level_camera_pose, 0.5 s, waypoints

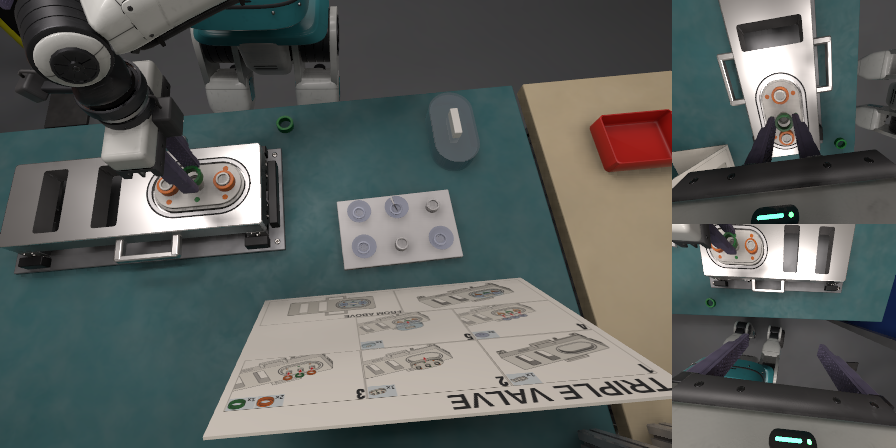R -400 357 461, 0 100 0, -100 0 2, 128. L -243 499 260, 0 100 1, -8 -1 100, 31. Base. Camera 1476, -3 94 33, 100 4 0
R400589365500600500400500502128 L439625315500600501492499600031 B500500500

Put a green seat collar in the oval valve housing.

L439626315500600501492499600025
